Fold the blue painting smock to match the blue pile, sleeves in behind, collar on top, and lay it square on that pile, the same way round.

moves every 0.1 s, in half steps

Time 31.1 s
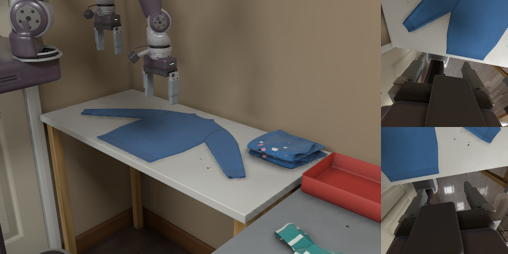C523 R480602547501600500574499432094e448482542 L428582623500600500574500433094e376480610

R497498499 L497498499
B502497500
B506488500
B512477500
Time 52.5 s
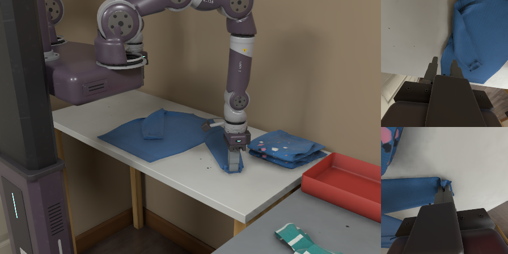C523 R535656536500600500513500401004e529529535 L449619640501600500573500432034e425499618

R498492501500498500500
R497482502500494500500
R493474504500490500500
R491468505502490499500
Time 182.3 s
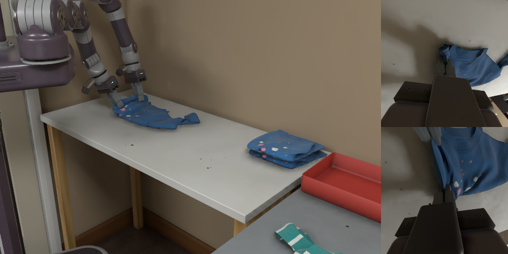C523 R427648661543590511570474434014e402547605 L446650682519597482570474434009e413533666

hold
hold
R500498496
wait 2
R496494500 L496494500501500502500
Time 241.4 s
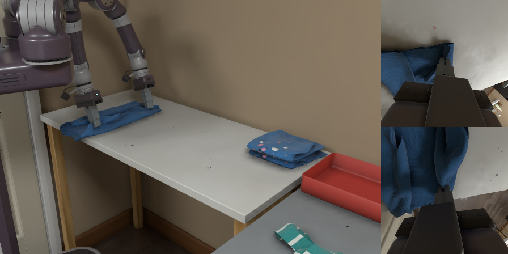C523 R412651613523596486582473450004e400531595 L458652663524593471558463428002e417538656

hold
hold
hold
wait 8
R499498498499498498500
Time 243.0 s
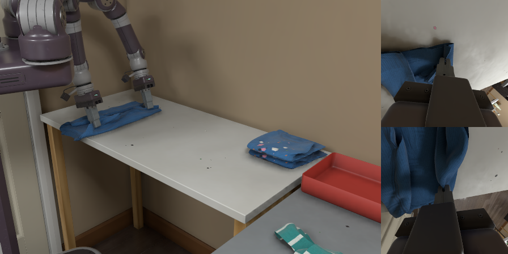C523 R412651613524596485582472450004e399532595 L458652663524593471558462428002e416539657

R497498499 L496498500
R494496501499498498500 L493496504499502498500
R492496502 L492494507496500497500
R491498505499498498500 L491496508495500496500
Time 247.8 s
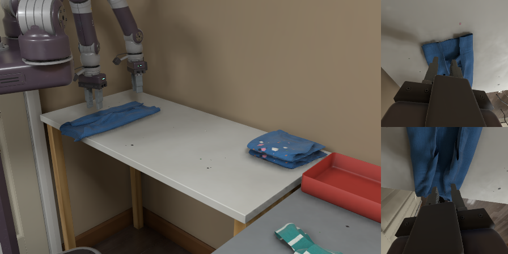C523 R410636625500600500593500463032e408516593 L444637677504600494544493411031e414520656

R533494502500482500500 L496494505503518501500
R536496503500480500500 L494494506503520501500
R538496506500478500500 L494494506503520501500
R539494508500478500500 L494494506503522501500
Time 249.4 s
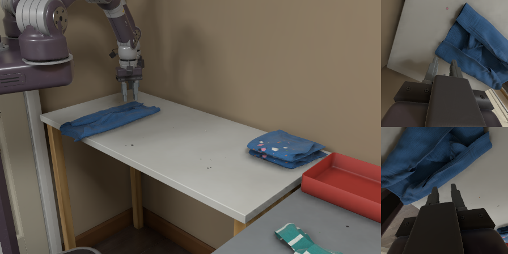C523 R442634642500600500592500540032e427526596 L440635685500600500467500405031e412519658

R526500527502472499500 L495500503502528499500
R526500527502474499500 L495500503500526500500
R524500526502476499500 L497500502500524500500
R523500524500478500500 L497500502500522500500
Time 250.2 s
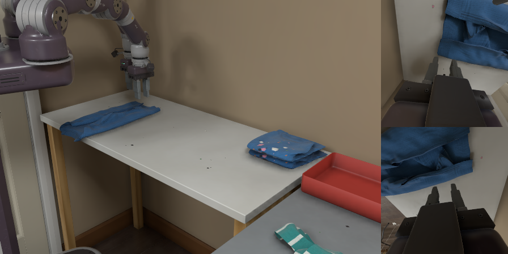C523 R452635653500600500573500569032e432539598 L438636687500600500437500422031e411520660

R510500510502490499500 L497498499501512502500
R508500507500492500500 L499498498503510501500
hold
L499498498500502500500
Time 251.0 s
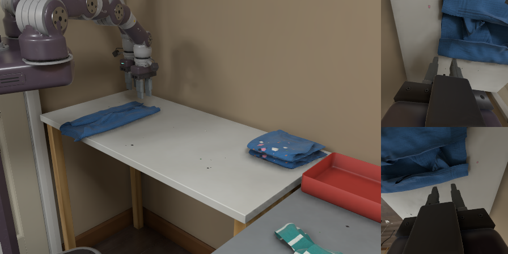C523 R454635655500600499568500573032e432543599 L438636687500600500431500427031e411520660

R500498496
R502498495 L502498495 B500500501
R504498491 L505498493 B500500504
R507498487502502499500 L510498490500502500500 B501500507
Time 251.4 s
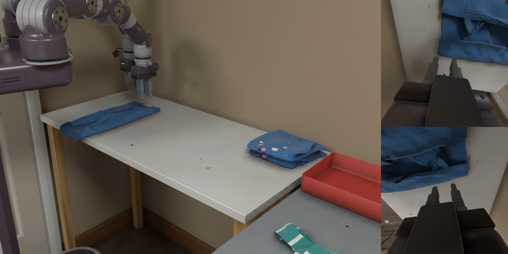C523 R454635655500600500568500573032e433543599 L438637687500600500432500427031e411520659

R509496483500504500500 L514496488500504500500 B501500509
R511496482500506500500 L517496486500506500500 B502500511
R513498479500506500500 L520498482500506500500 B502500513
R517498477500506500500 L523498480500506500500 B502500515
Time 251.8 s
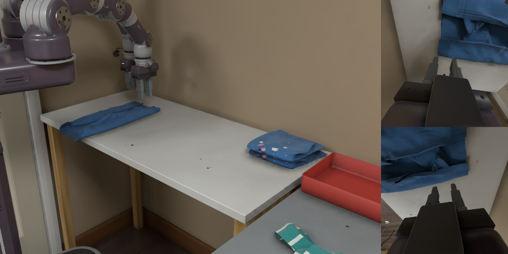C523 R455635654500600500568500573032e434540600 L438637687500600500431500427031e411521659

R519498473500508500500 L527498478500506500500 B502500517
R520496470500508500500 L529498474501508497500 B503501519
R519496469500508500500 L531498473501508497500 B503501520
R521498468500508500500 L532498475500508500500 B503500521
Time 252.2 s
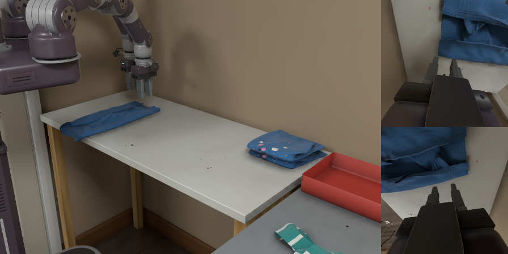C523 R455635655500600500569500573032e435535602 L439636687500600500431501427031e410521659

R523498467500508500500 L533498472500510500500 B503500523
R526498465500510500500 L536496471500510500500 B503500523
R526498465500510500500 L536496471500510500500 B503500523
R524498466500510500500 L534498472500510500500 B503500523
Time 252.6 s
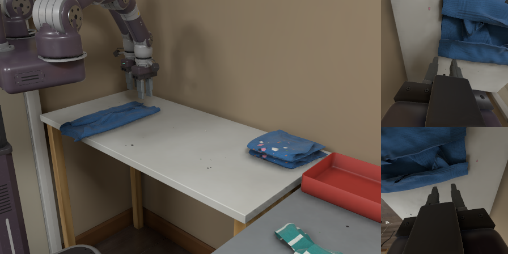C523 R455635654500600500569500573032e437531605 L439636686500600500431500428031e409522658

R523498467500510500500 L534498472500508500500 B503501523
R524496468500508500500 L533498472499508498500 B502501522
R523496467499508498500 L531498473499508498500 B502500522
R519498469499508498500 L529498474500508500500 B503500520
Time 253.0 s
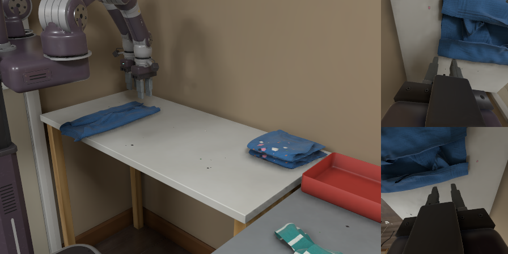C523 R455635654500600500569500573032e439527608 L438637687500600500431500427031e407524658

R520498470500508500500 L529498474500508500500 B503500519
R520498475500506500500 L527498478500508500500 B502500517
R515498478500506500500 L523498480502506499500 B502500515
R512498480500506500500 L518496483502504499500 B502500513
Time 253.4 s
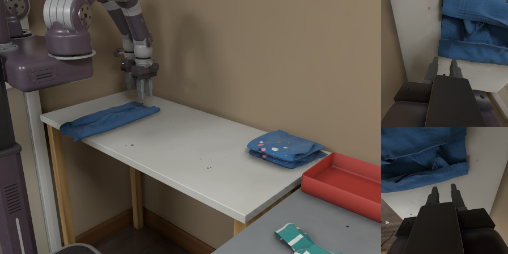C523 R455635654500600500569500573032e440525610 L439637686500600501431500427031e406524657

R511498482500504500500 L515496487500504500500 B501500511
R508498486500504500500 L515498489500504500500 B501500509
R506498490 L509498491 B501500507
R503498494 L503498494
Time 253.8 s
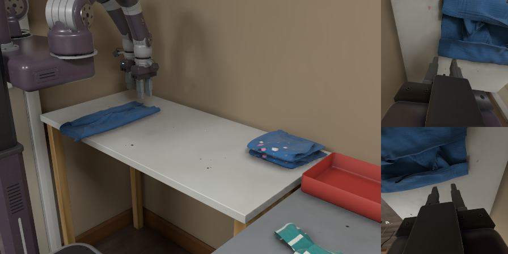C523 R455635654500600500569500573032e440524612 L438636687500600501432500427031e405525657

L503498496
L501498497
hold
hold
R505500504 L500502500
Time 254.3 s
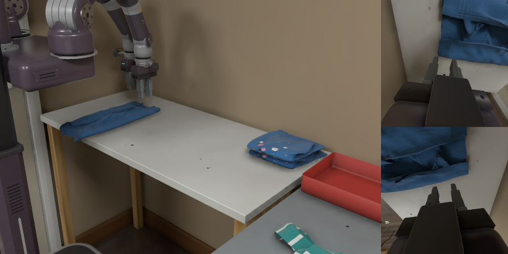C523 R455635654500600500569500573032e440524611 L439636686500600501432500427031e406525656

R510500513 L503506501
R514502522 L504510503
R517506527 L504512503
R520510528 L505516504
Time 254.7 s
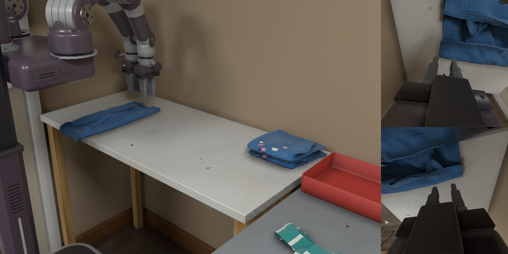C523 R458636659500600500569500573032e442528613 L440639687500600500432500427031e406528657

R522512531 L505518504
R522514531 L506520503
R519518530 L505522502
R515522523 L502524499
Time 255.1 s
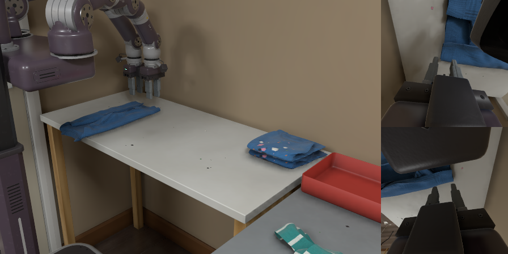C523 R463640666500600500569500573032e444539615 L441644688500600500432500427031e407534657

R512524516 L499524498
R508526509 L499524498
R502530503 L499524498
R501532502 L499522498
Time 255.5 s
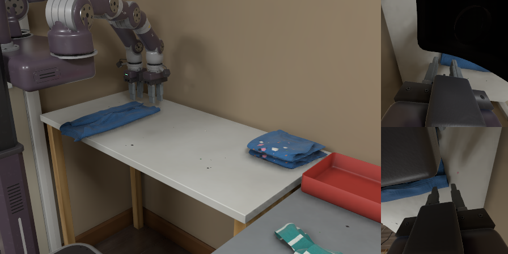C523 R464646669500600500569500573032e444549615 L441650688500600500432500427031e407539658

R500532500 L499520498
R499532498 L499518498
R499528498 L499516498
R499522498 L501512497
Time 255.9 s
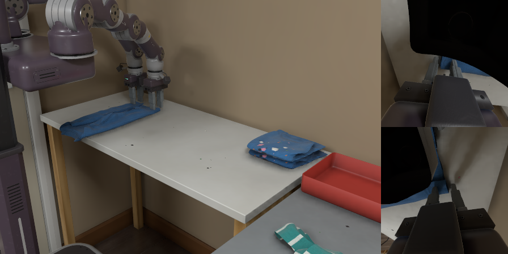C523 R465653669500600500569500573032e444559614 L441654689500600500432500427031e407544658

R499516498 L499508498
R499508498e501518497 L499504498
Re503506501
hold
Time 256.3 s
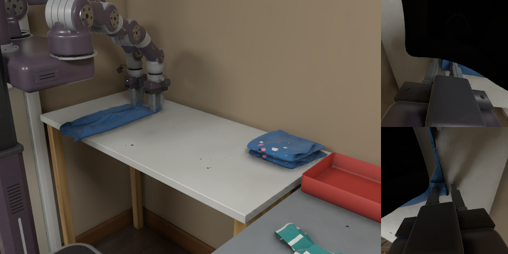C523 R465655669500600500569500573032e444563613 L441655688500600501432500427031e407545658

hold
R497504495498500501492 L498500497495500503492
R495504491497500504500 L496500493494500506500
R495502491497500504492 L494500494496500505492
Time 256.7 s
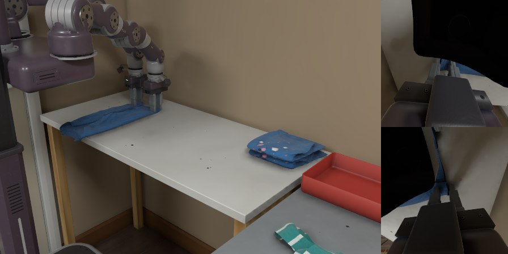C523 R464655669499600499569501573025e444564613 L441655688498600498432498427023e407547658

R494502490 L494500494497500502500
R494502490498500501492 L494500494498500501493
R493504488 L493500492
R494504490500500500495 L495500491500500500497
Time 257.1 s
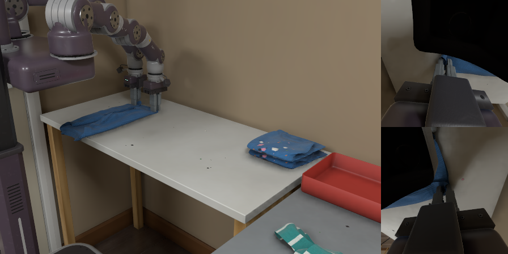C523 R463655668497600498569503573011e444562613 L440655687497600496432495427009e407546658

R494504490 L495500491
R494504490499500498497 L496502493500500500497
hold
hold
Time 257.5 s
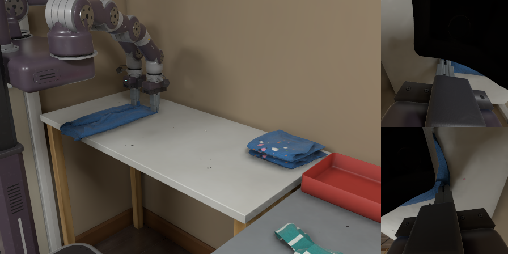C523 R463655668498600498569502573003e444560614 L439655686497600496432495427003e407546658

hold
R499504494498500501497
Re504498503
hold
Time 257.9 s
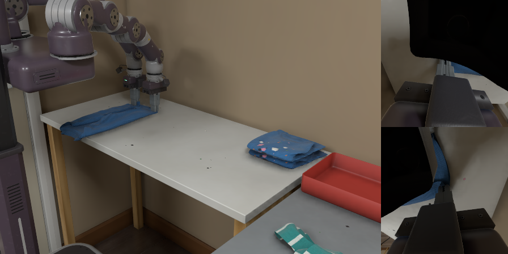C523 R463655668498600498569503573003e444561614 L439655686497600496432495427003e407545658

R498504492500500500500
hold
hold
R496498493500500500500 L498494497
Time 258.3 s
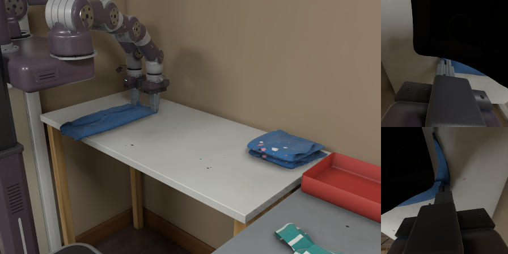C523 R463655668498600498568503573003e444560614 L439655686497600496432495427003e407545658

R496490493 L498488497
R496482493502500499500 L498480497502500499500
R496474493 L495474496
R494466490501500497500 L494468494503500498500
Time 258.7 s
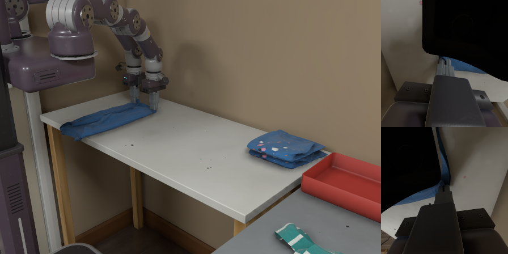C523 R462653667498600499568502573002e444553615 L439653686497600497432496427003e407541658

R493462488503500496500 L493464492
R491458489 L492460491501500497500
R490458487502500499500 L491458489501500497500
R487456485 L489458485502500499500
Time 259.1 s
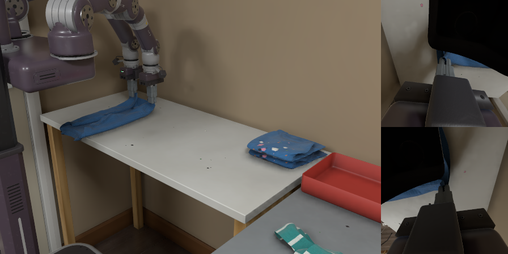C523 R461645665500600501568499573002e443539615 L438645685499600499432498427003e406531657

R485454481 L486456483
R483456478499500498500 L482456480500500500500
R480458477501500497500 L482456480
R478460478 L481460479500500500500
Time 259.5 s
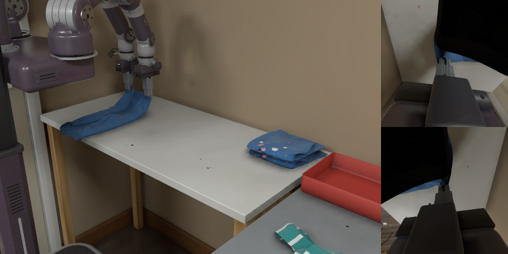C523 R457635661502600502568498573002e441526614 L434635681500600500432500427003e404520655

R480464477 L481464479
R479468475 L480468477
R479472475 L481472479
R480476477 L481476479
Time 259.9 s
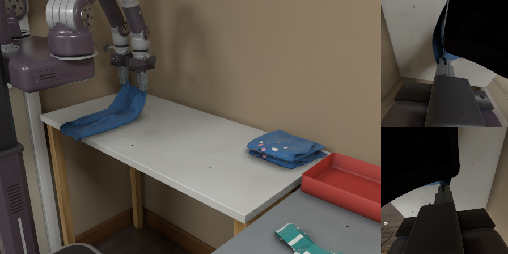C523 R452628656502600502568497573002e438517612 L430628676500600500432500427003e401511652

R482480480 L484480479
R486486483 L487484485
R489490485 L490488487
L493494492
